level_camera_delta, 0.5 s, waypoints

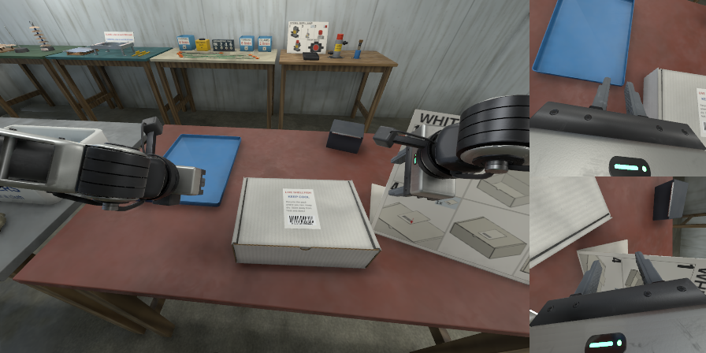R 277 274 302, 14 81 57, 20 -59 79, 60. L -162 305 318, 7 72 69, 99 2 -12, 26. Base. Head 3 42. Camera 441, 0 67 74, 100 0 0

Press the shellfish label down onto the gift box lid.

done
